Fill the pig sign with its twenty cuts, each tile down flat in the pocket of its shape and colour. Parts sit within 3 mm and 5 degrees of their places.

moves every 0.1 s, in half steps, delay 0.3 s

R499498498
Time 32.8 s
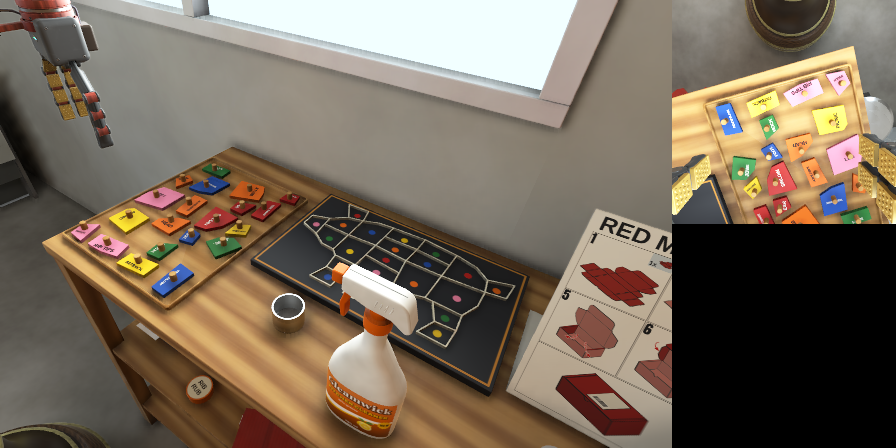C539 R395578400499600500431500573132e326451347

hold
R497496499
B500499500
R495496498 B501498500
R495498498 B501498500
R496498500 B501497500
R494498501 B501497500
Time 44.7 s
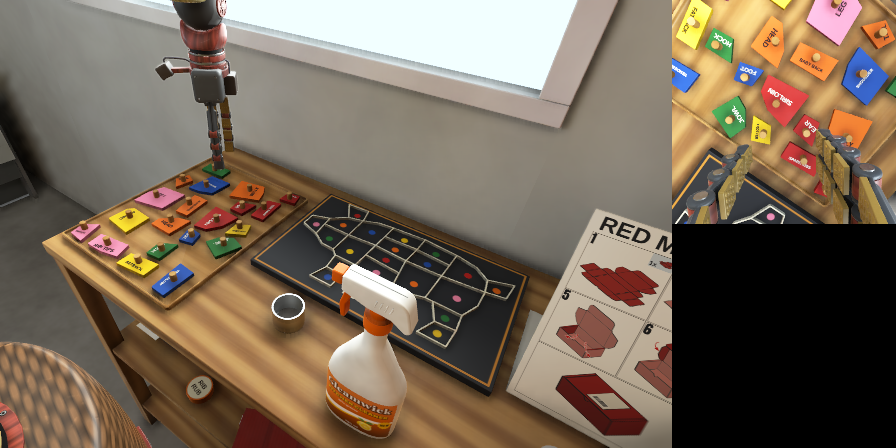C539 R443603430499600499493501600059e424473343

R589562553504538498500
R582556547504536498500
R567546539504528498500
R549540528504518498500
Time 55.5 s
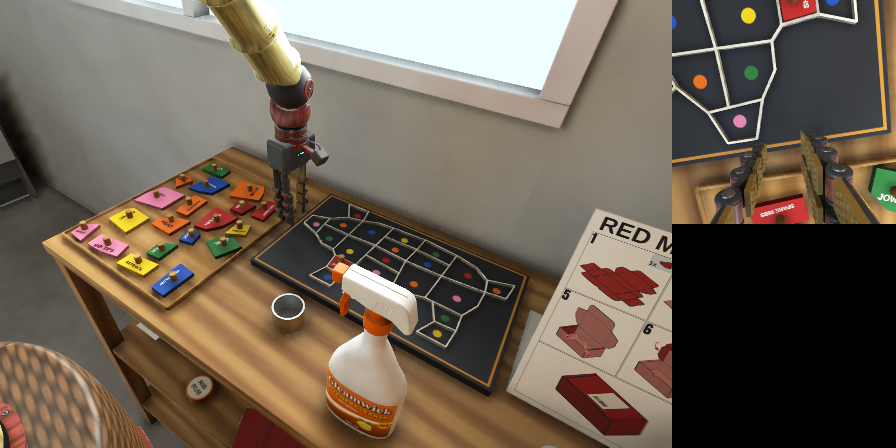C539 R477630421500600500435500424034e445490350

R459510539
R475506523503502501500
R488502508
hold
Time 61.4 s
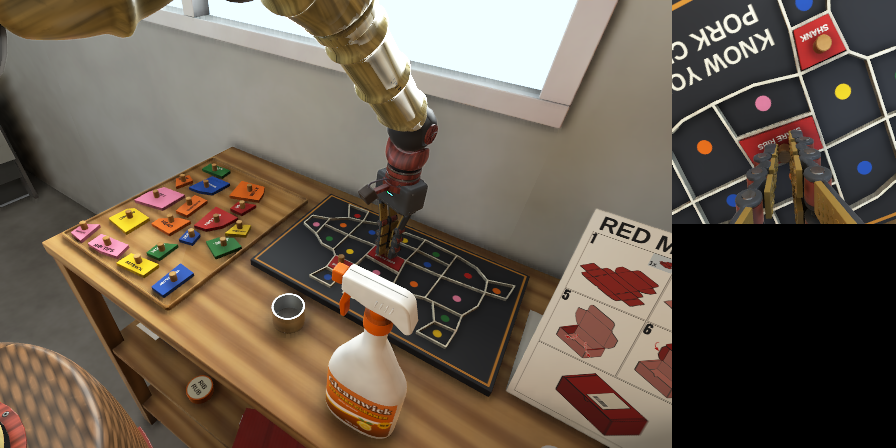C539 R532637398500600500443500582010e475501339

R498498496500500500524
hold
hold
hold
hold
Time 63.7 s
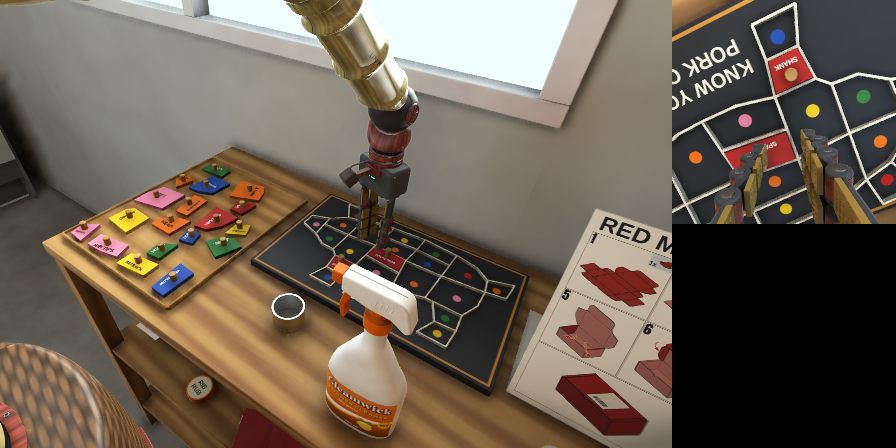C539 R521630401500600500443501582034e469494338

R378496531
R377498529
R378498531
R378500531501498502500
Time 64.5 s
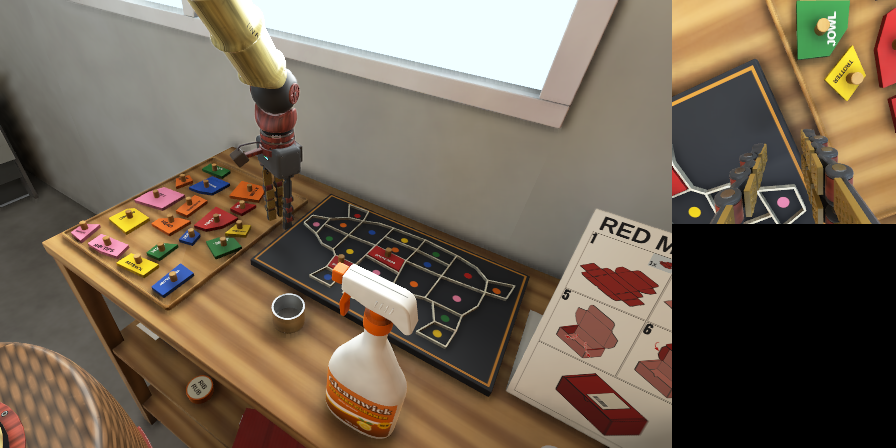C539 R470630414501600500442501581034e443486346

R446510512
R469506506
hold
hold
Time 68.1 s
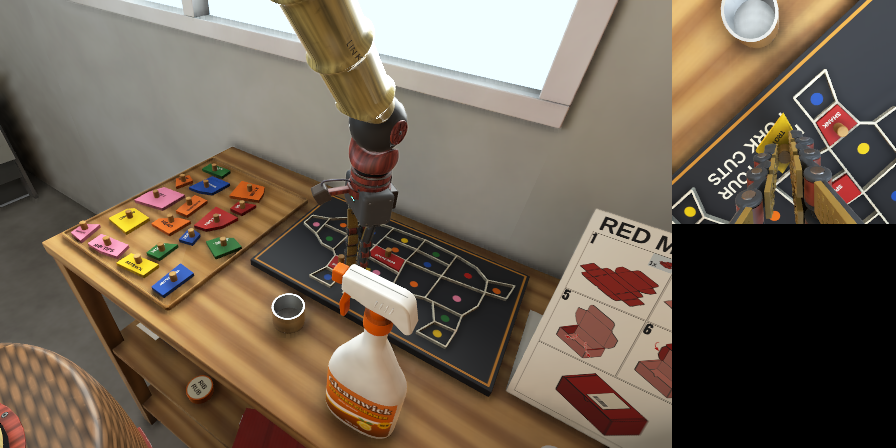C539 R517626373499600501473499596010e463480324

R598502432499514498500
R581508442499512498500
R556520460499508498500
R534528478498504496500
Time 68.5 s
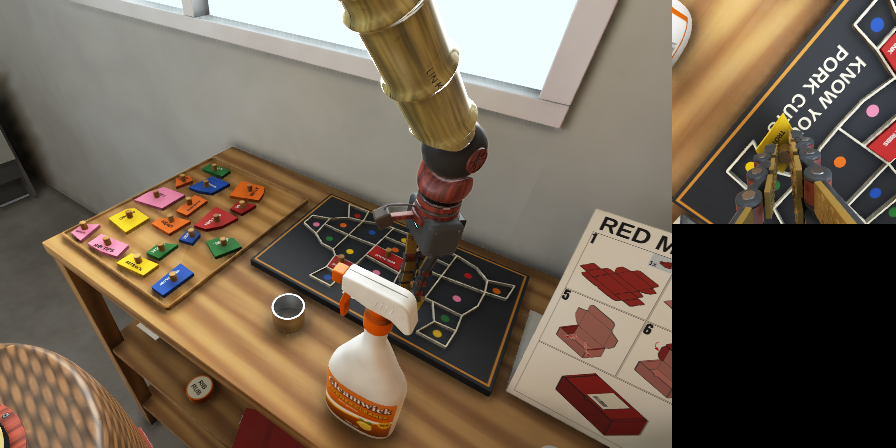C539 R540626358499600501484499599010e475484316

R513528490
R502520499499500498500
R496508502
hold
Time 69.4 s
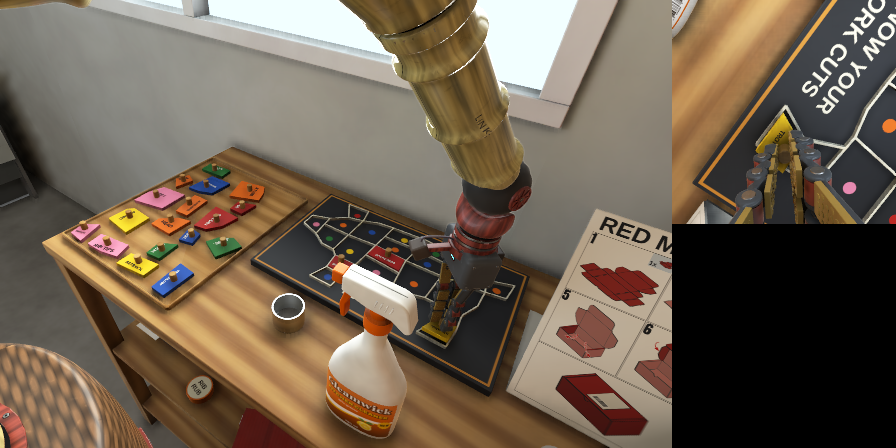C539 R551633350500600500489500599010e484491313

R496498502
hold
hold
hold
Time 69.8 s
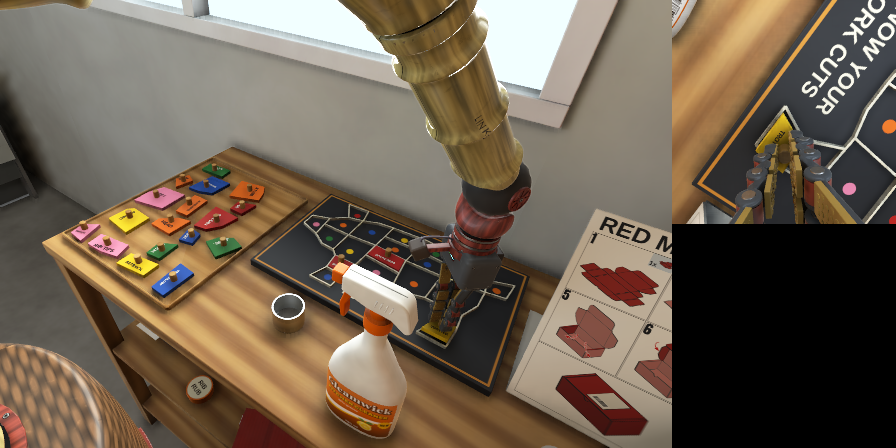C539 R551634351500600500489500599010e484491313

R497498499
R496504500500504500500
R496508500
R497508499
R497508499
R497510499
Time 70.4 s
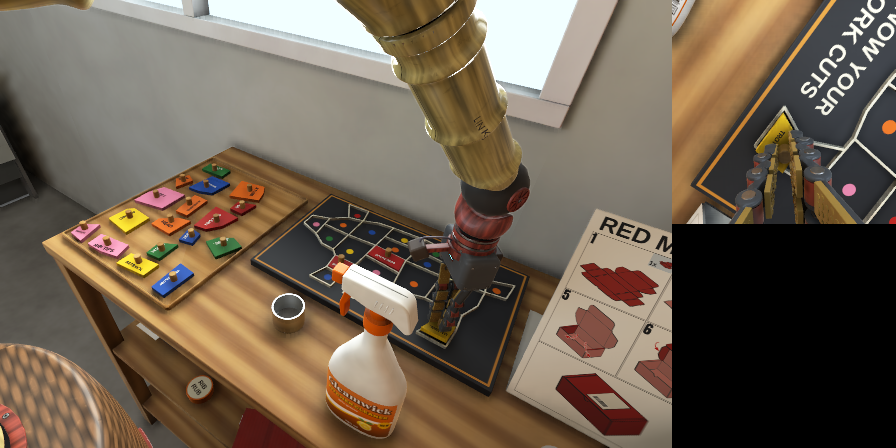C539 R550634351500600500490500600010e485492313

R497508499
hold
hold
R497502499500500500524
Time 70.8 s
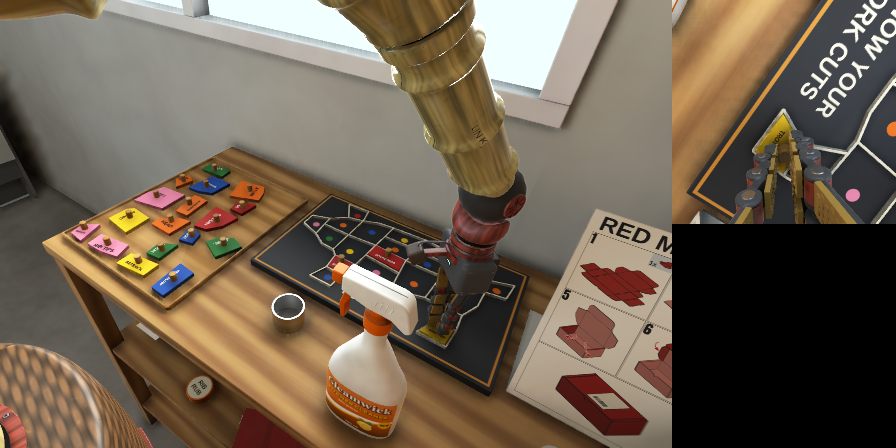C539 R550637351500600500491500600010e485493314

R497500499
hold
hold
R499496498
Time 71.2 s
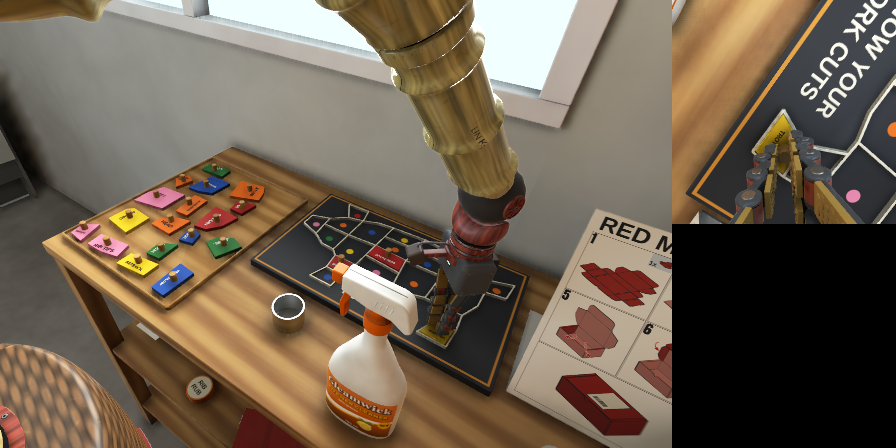C539 R550637351500600500491500600010e486494314

R499490498
R497484499
R496476500
R492468502
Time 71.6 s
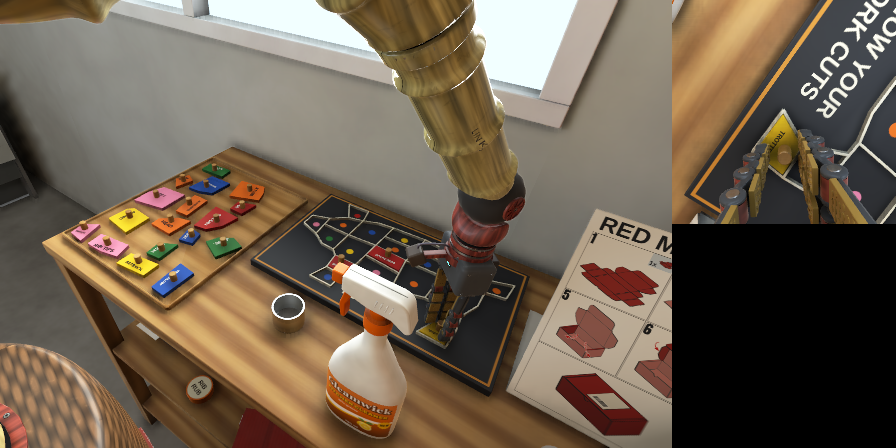C539 R550638351500600500491500600033e486494314

R483464506
R460470519
R438478532
R409490545
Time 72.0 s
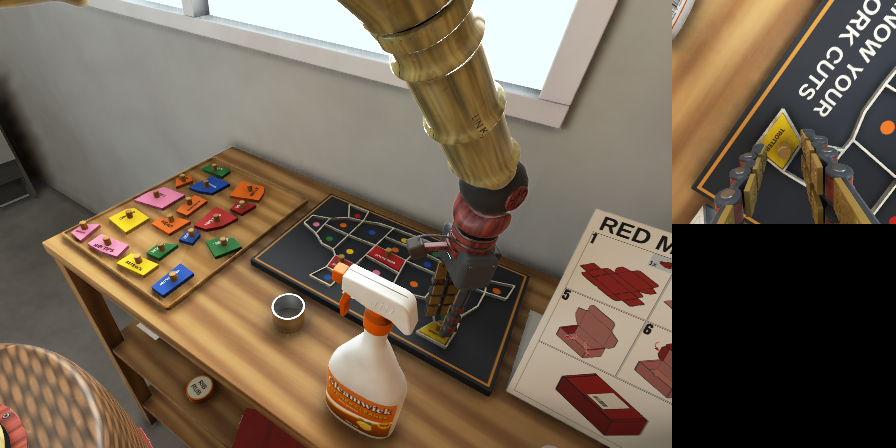C539 R550633351500600500491500600034e484491313

R391494556
R380496559
R378496560
R378496560
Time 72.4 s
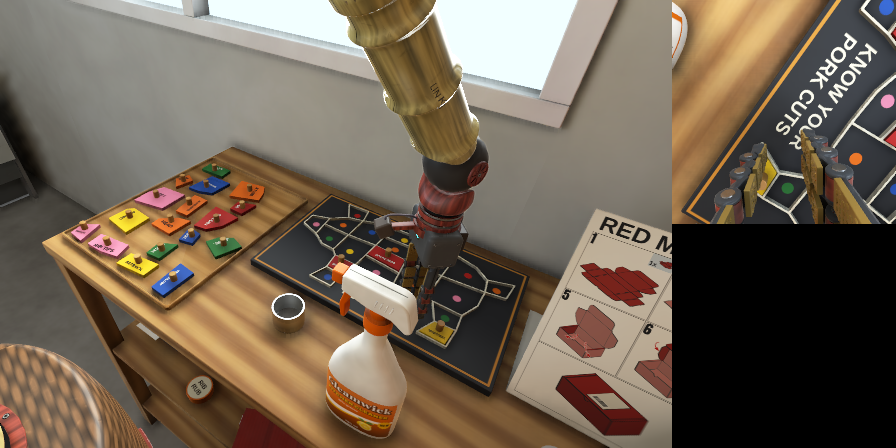C539 R535630358500600500491500600034e476485316

R380498559
R380496559
R380496559
R378496560
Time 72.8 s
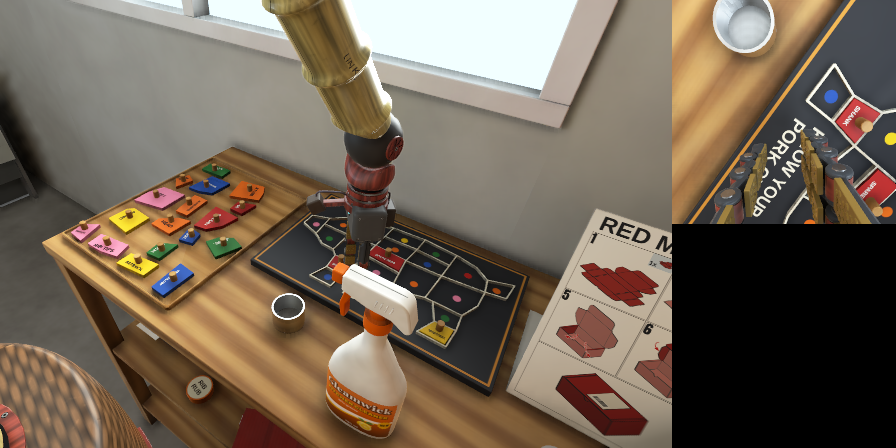C539 R510630371501600499491501600034e463480323

R380498559
R380498559
R380500559
R380504559
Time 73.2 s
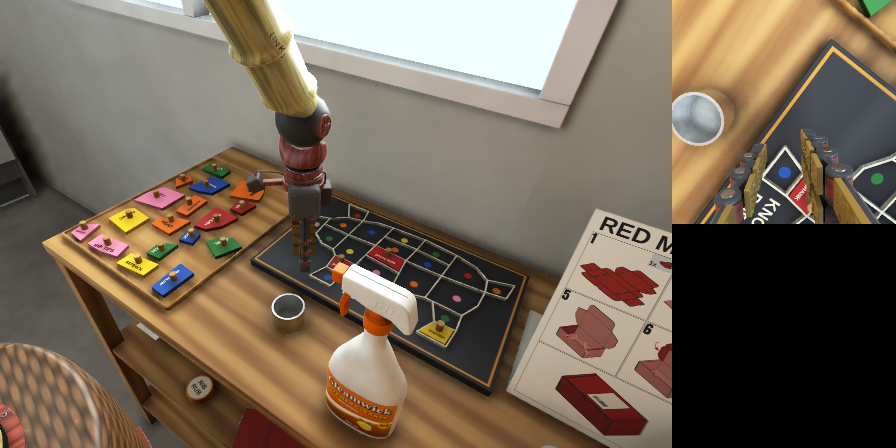C539 R484630383501600499491501600034e450477329

R381510558
R395514554504500503500
R411514546
R439510529
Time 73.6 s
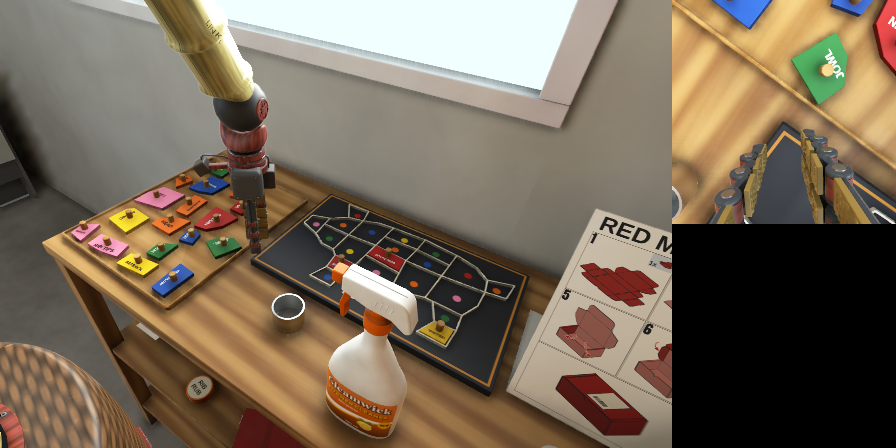C539 R459631395501600499491501600034e437477336

R463508515
R486502507
hold
hold
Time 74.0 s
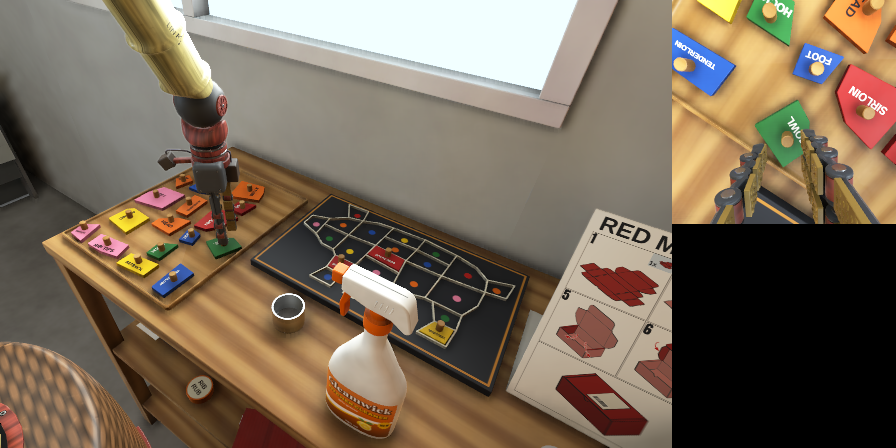C539 R443634404501600500491500600034e428480342

hold
hold
hold
R501496497
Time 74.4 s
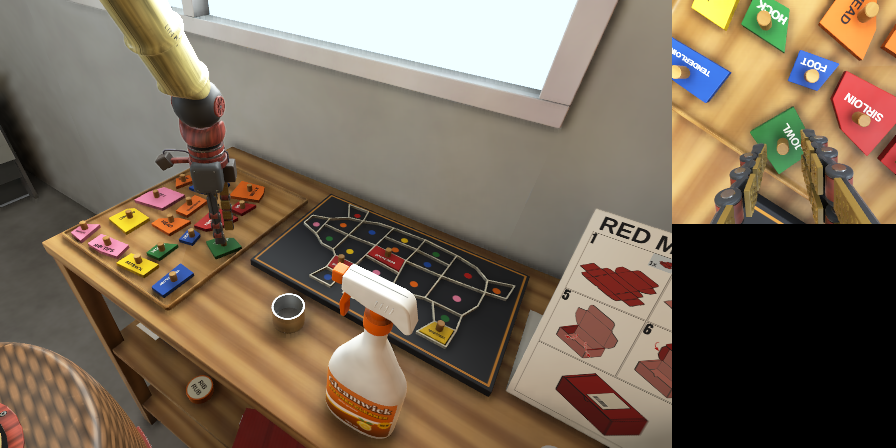C539 R442634404500600500491500600034e427481343

R502494495
hold
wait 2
R501520497500500500466
R500538496
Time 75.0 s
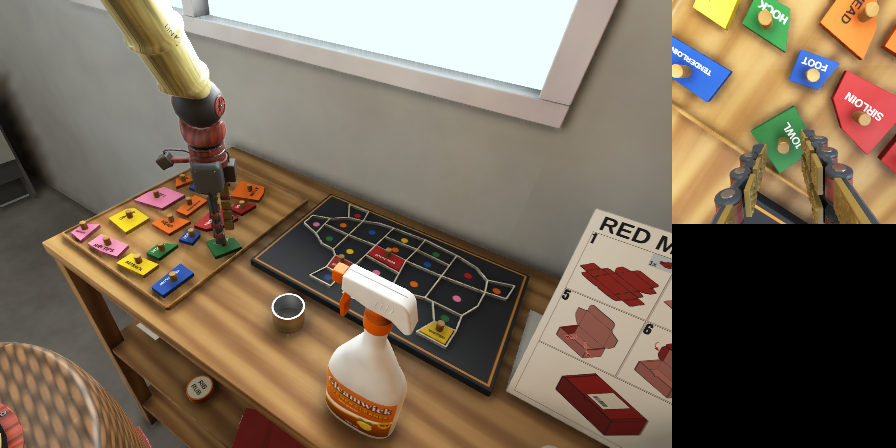C539 R442634404500600500491500600034e427480343

R499532494
hold
hold
hold
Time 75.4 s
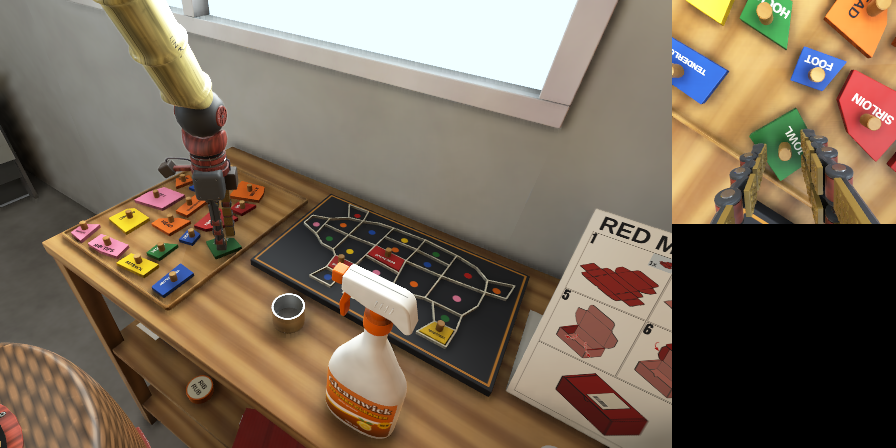C539 R442639404500600500491500600034e428483345

hold
hold
R500486500
R501470497
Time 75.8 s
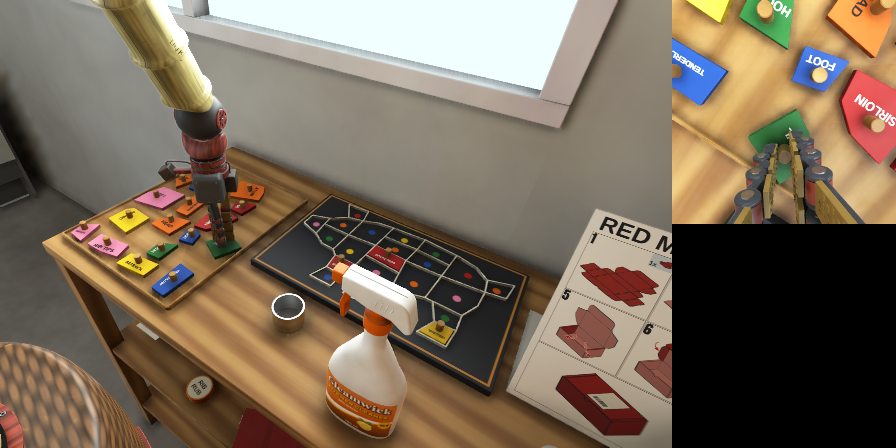C539 R442640404500600500491500600011e428484346

R505450497500498500500
R514442498500494500500
R529444502500482500500
R545456505500468500500
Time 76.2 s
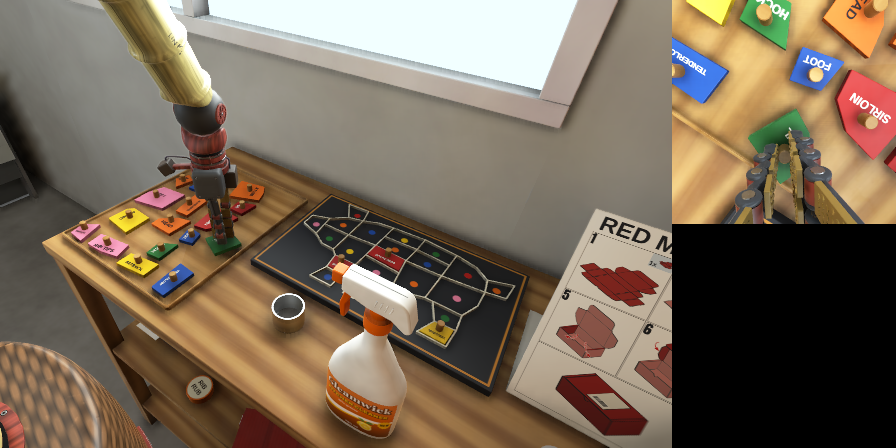C539 R442636404500600500491500600010e427482344

R559474508499452498500
R567490510499438498500
R570498509499430498500
R573496510499426498500
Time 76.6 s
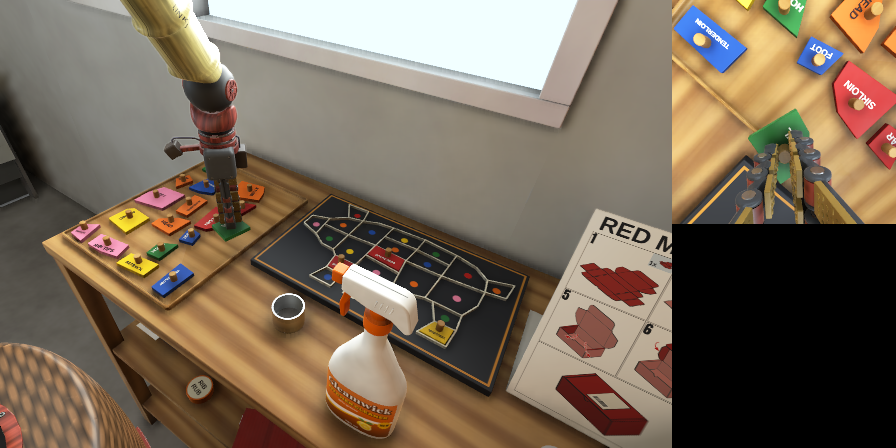C539 R449626405500600501474499597010e429477340

R572496508499424498500
R572496508502426499500
R572496508502426499500
R572496508501426497500
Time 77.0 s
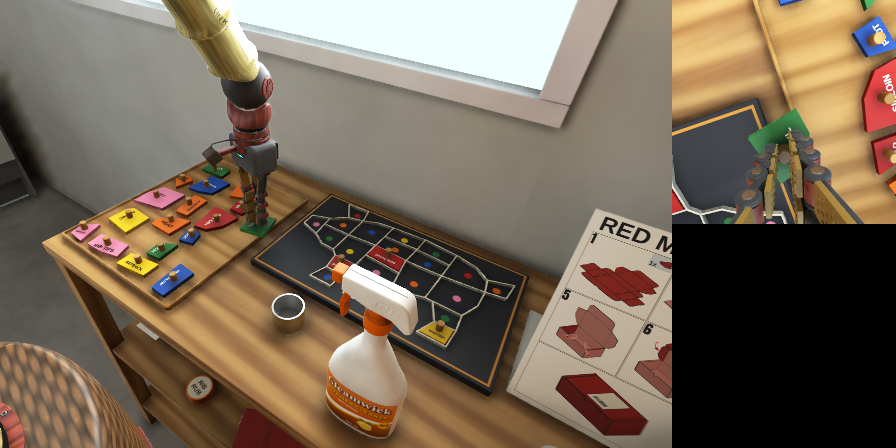C539 R464626408500600499430500572010e436480341

R570496509499424498500
R570496509499426498500
R571496511501426497500
R570498509501428497500
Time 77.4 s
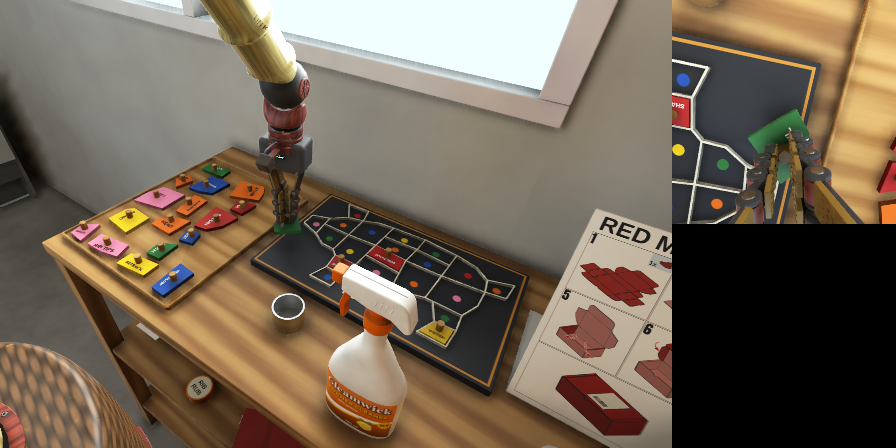C539 R479626410500600500404500526010e444483342

R563502508502438499500
R552508507500450500500
R537518503499468498500
R522526501501482497500
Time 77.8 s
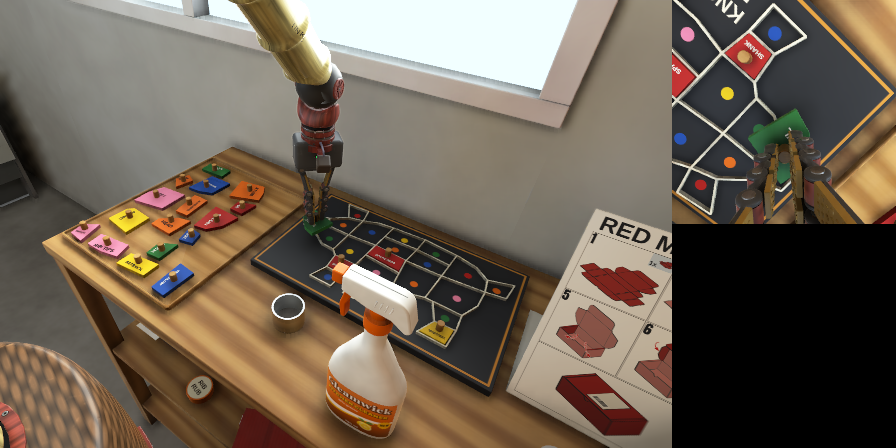C539 R494626413500600500403500474010e452488344

R508526498
R501520497
R498508496
R500500496
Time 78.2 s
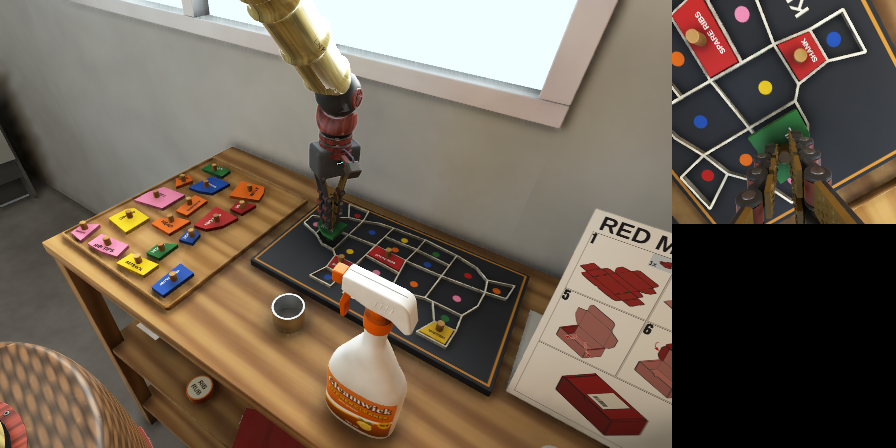C539 R501631414500600500411500455010e457494346

hold
hold
hold
R498500496500502500500
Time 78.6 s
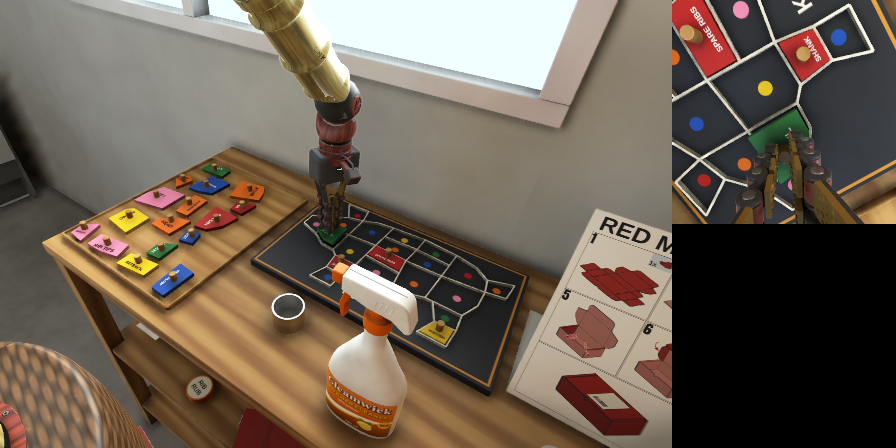C539 R501634414500600500411500455010e458495347

R500504496
R500508496500502500500
R500510496
R498510496
R499508498
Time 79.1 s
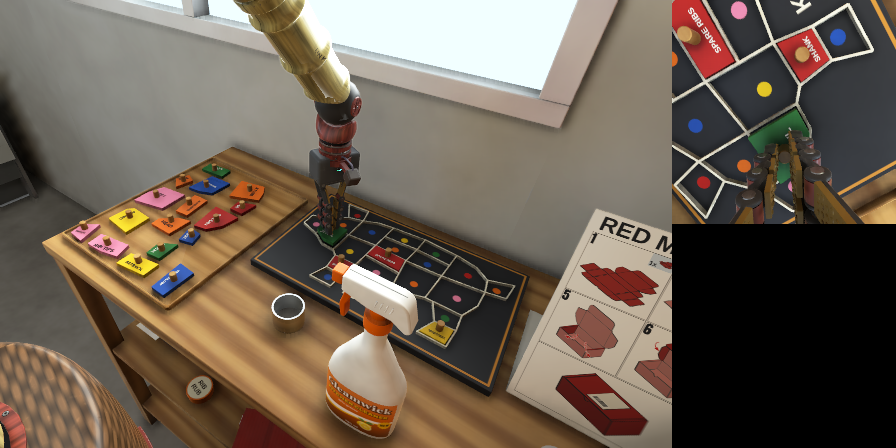C539 R501634414500600500410500456010e458496347

R499504498
hold
hold
R500500496500500500524
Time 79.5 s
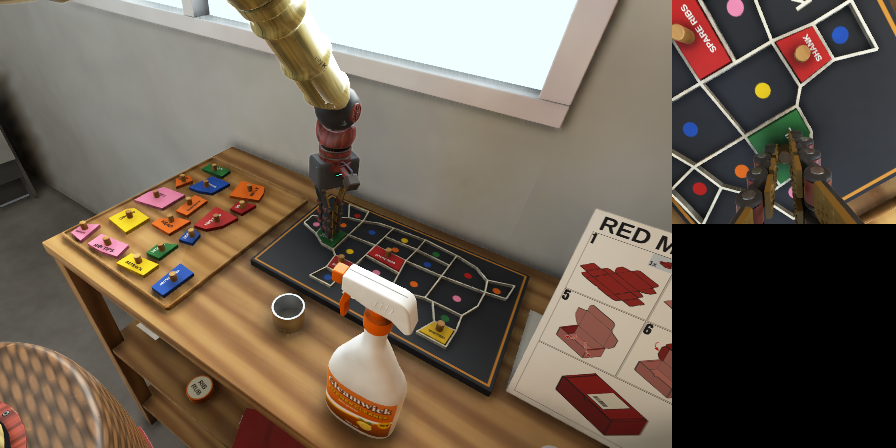C539 R501637414500600500410500456010e458497348

hold
hold
R498498496
hold
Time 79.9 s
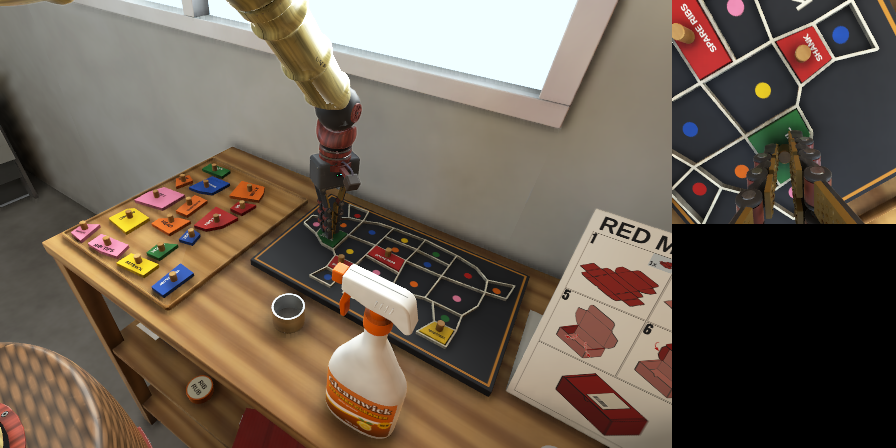C539 R501637414500600500410500456010e458498348

R501494497
R501484497
R498476496
R495468498
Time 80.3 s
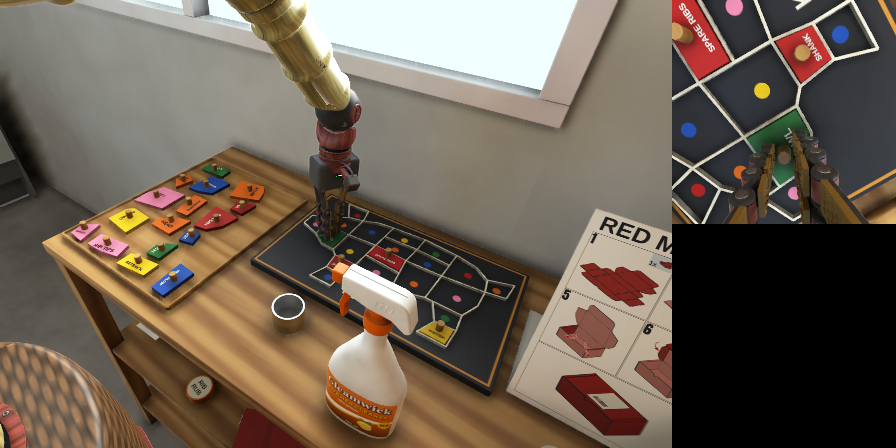C539 R501637414500600499410500456022e458498348

R491466500500504500500
R479470508500514500500
R465480514500526500500
R449488522501542502500
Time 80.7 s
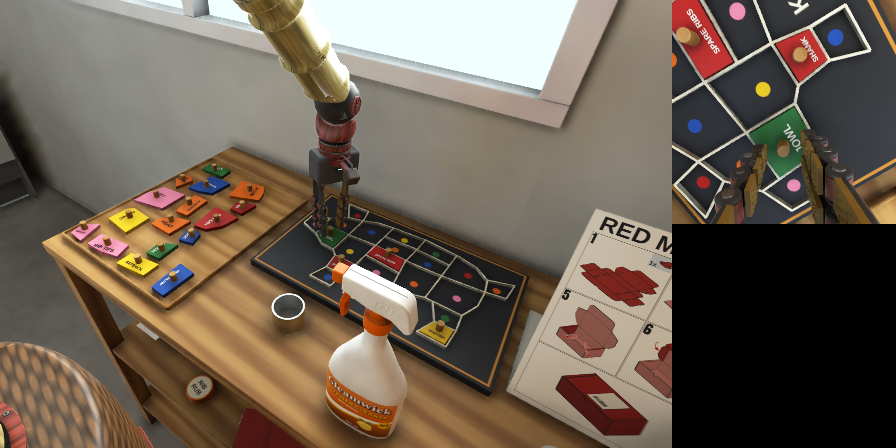C539 R500633414500600500410500456034e458495347

R438494527501558502500
R432496530500568500500
R432496530500572500500
R432496530503574501500
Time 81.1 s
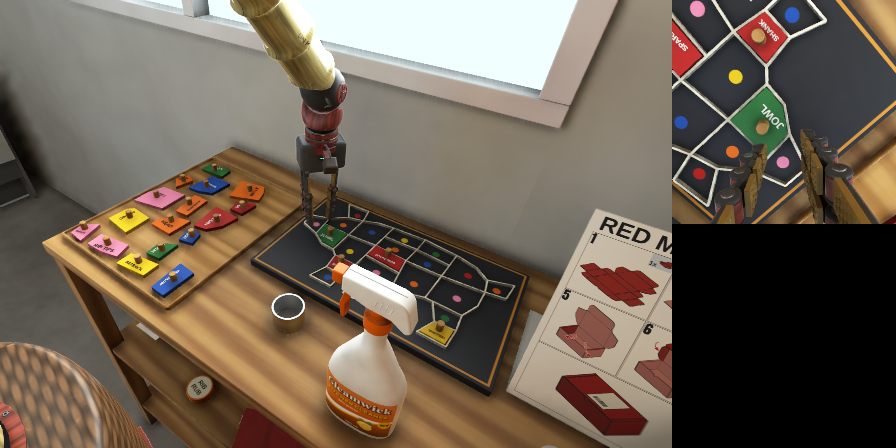C539 R492630418500600500402500479034e453492347

R431496528503574501500
R430496529501574502500
R430496529501574502500
R430498531501574502500
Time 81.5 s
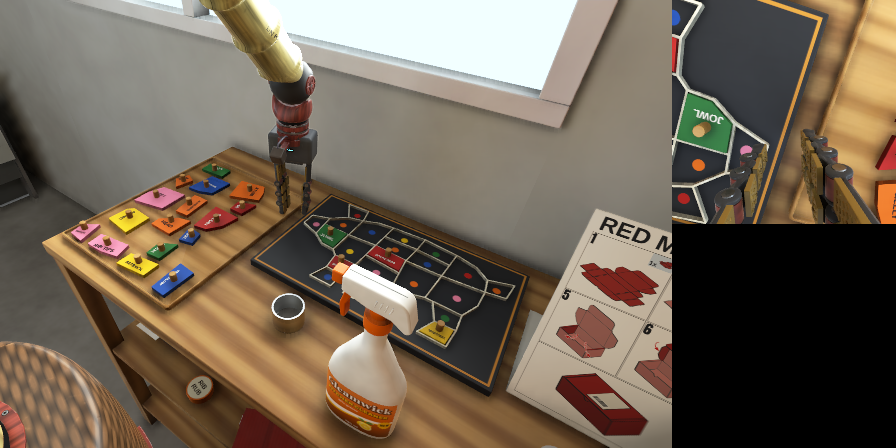C539 R478630425500600500405500530034e446492351

R432498530501574502500
R432504530501574502500
R433508527501572502500
R439514525501562502500
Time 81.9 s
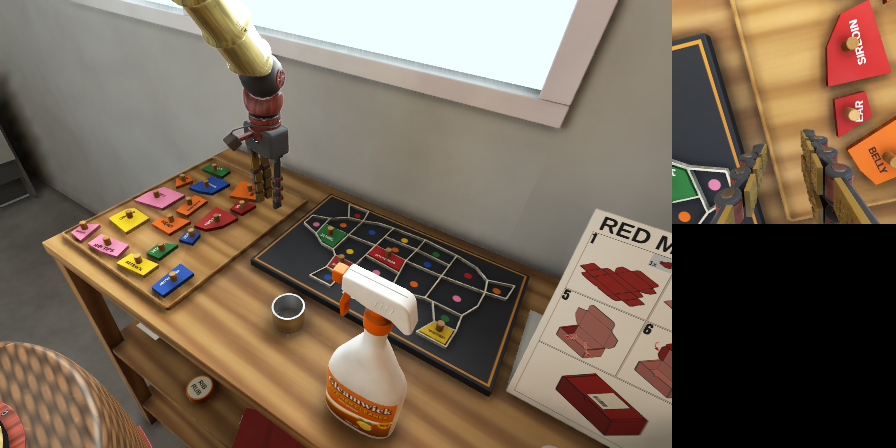C539 R463630431500600500433500574034e438492354

R449512522503550501500
R465510514502532499500
R479506508500518500500
R491502500
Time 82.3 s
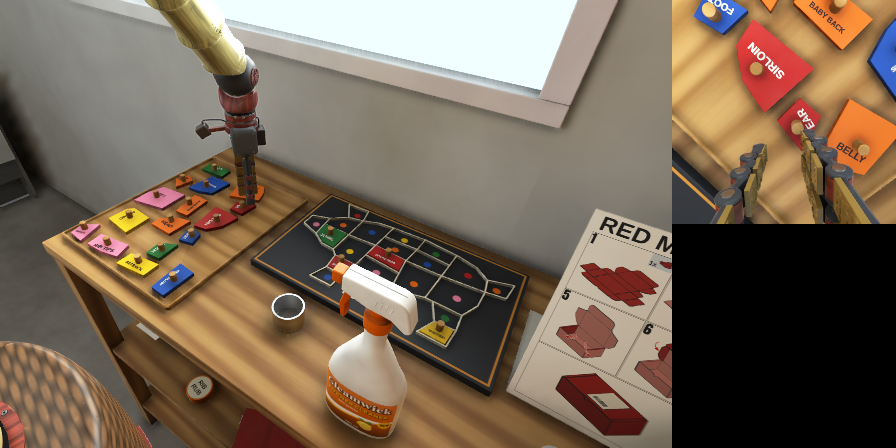C539 R450633437500600499475501597034e431495358

hold
hold
hold
hold
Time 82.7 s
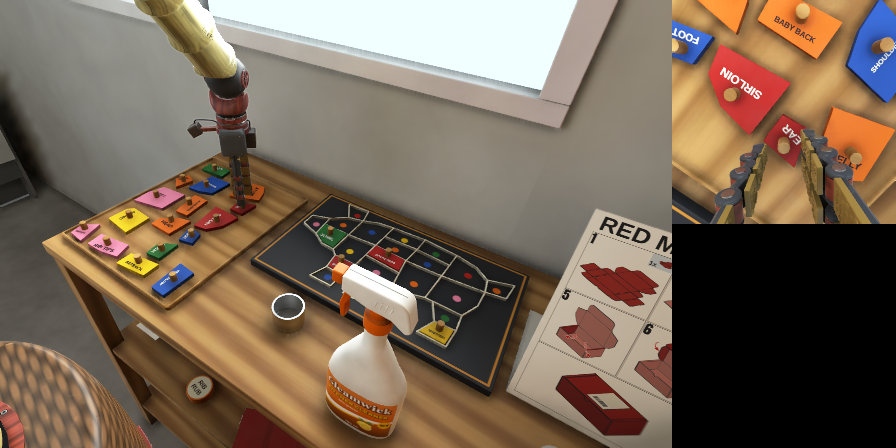C539 R446634439500600499487501599034e429497360

R501518497503500501466
R500534496
R499530494500500500500
hold
hold
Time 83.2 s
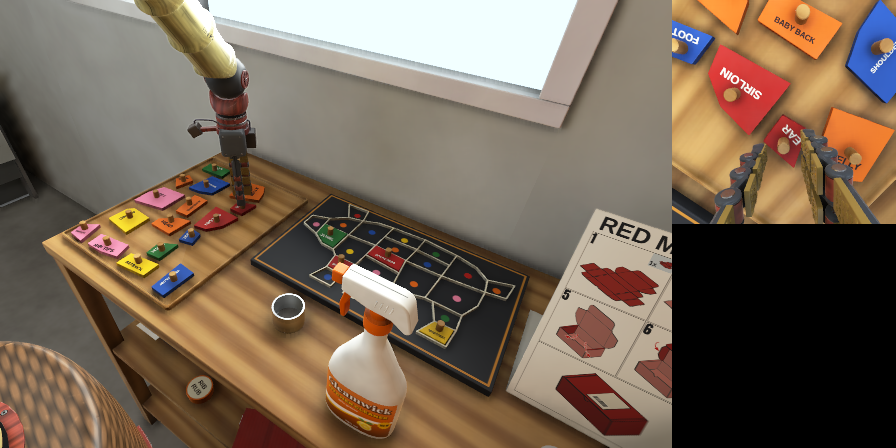C539 R446635439500600500487500599034e429498360

hold
hold
hold
hold
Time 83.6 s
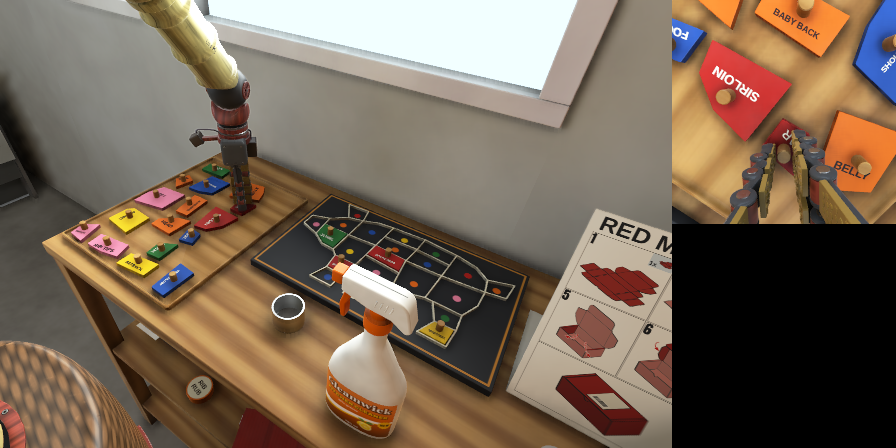C539 R446640439500600500487500599012e429500362

R501484497
R501468497
R507450497500498500500
R520444495500494500500
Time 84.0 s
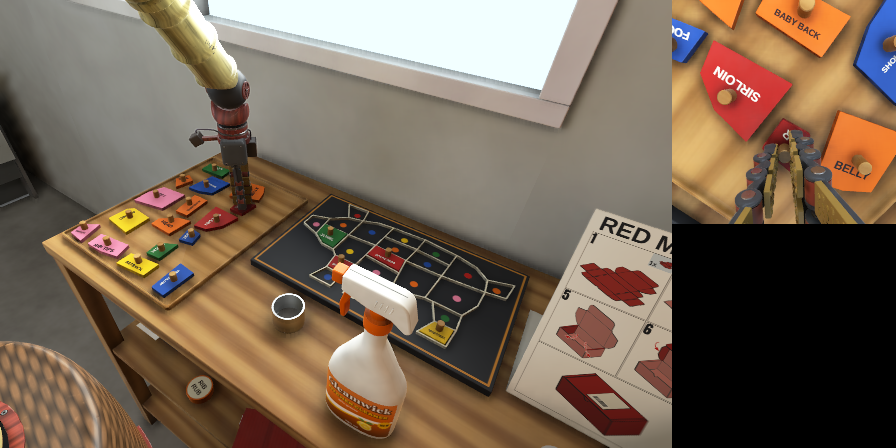C539 R446640439500600500487500599010e429500362

R540446496500482500500
R562456495500466500500
R582474497500448500500
R597488494499436498500
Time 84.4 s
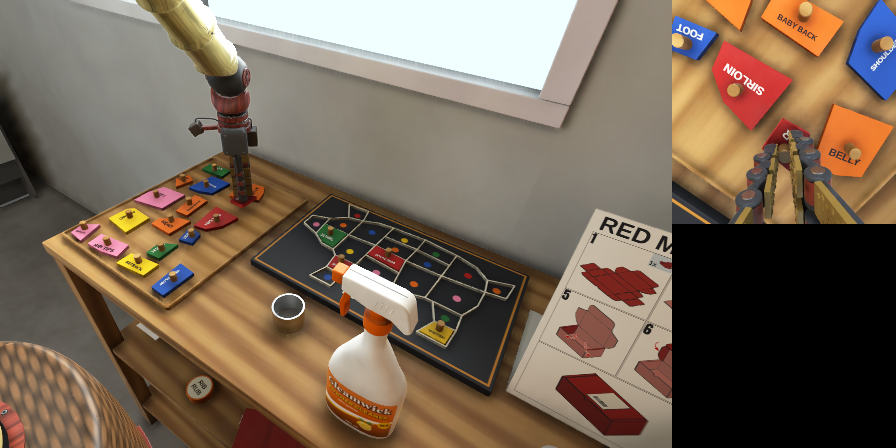C539 R448632439500600500485500599010e430495359

R602498492499428498500
R601496494499424498500
R600494492499424498500
R600496492501424497500
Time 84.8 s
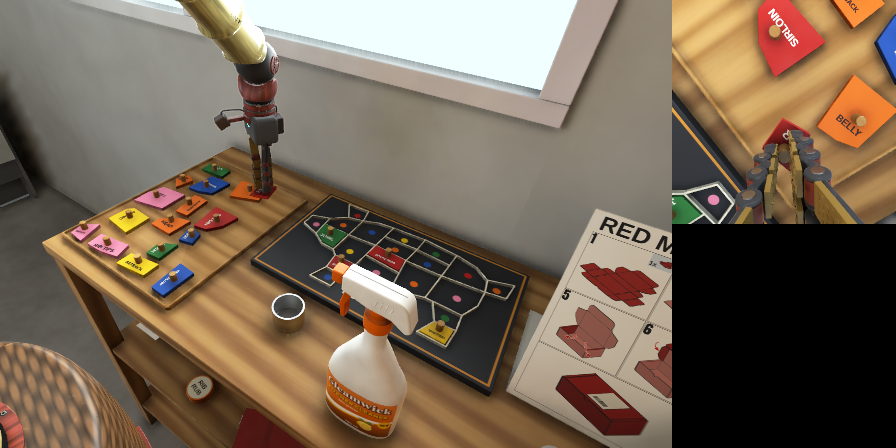C539 R464626439500600500453500588010e438495357

R601496494502424499500
R601496494501424497500
R602498492499424498500
R599496493499426498500
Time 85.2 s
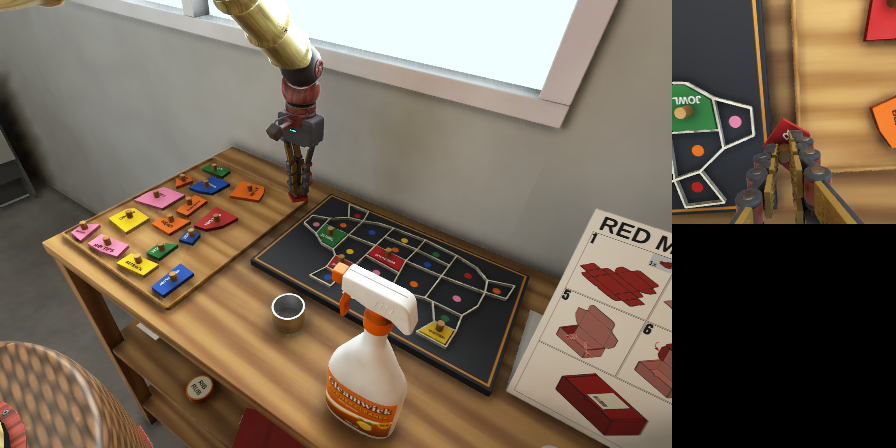C539 R485626438500600500414500551010e448500357

R588502494502436499500
R574508494501448497500
R552518493501466497500
R530526497501482497500
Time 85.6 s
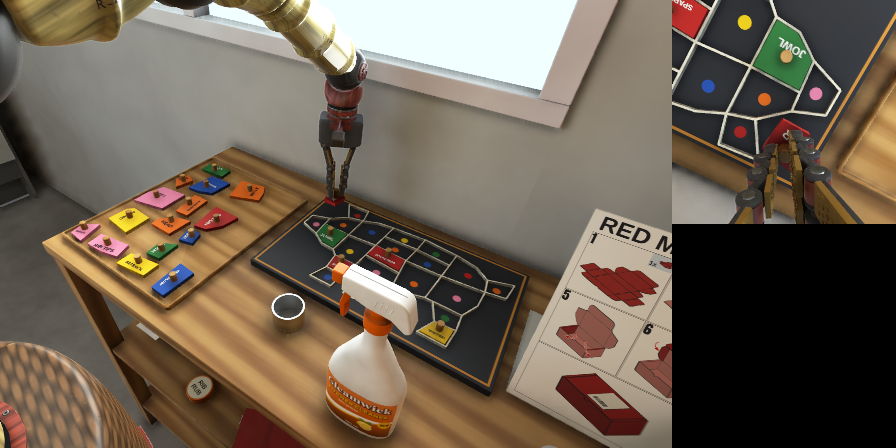C539 R506626438499600499400499499010e460508357

R512526497
R503518496
R498508496
hold
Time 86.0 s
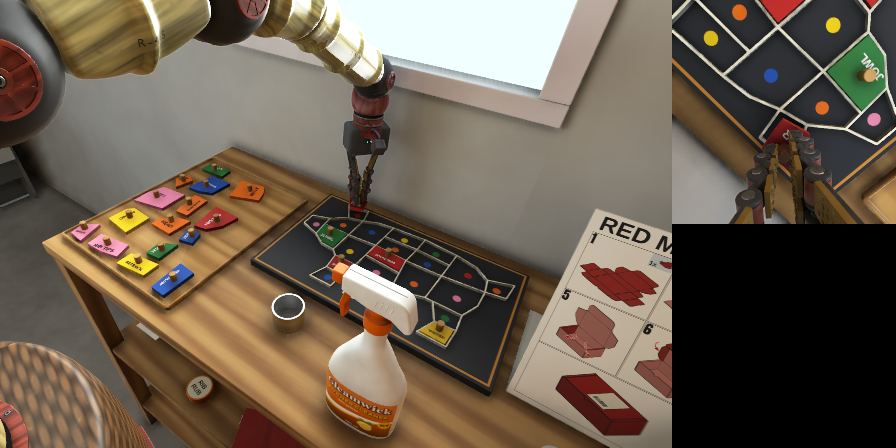C539 R518631437500600500404500472010e466515357

hold
hold
R501498497
R500502496500502500500
